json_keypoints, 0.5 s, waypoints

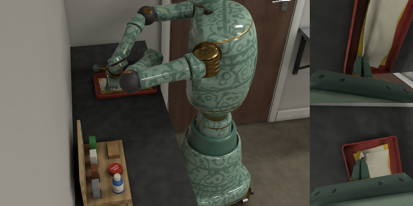R 537 73 874, 34 -24 -91, 28 -90 34, 2. L 359 20 872, 22 -28 -93, 27 -90 34, 4. Base. Camera 126 1614 2047, 9 -78 -63, -99 -12 0
{"right": {"points": [496.4, 102.3, 982.8, 534.0, 83.2, 869.9, 540.1, 63.3, 877.5]}, "left": {"points": [332.8, 53.5, 984.3, 362.2, 8.9, 876.2, 355.8, 30.1, 868.3]}, "base": [0.0, 0.0, 0.000]}

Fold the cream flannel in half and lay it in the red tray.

{"right": {"points": [494.6, 110.6, 987.6, 530.2, 97.7, 872.3, 540.3, 65.3, 884.7]}, "left": {"points": [330.3, 60.6, 988.8, 361.5, 10.2, 882.9, 351.6, 43.0, 870.6]}, "base": [0.0, 0.1, 0.000]}
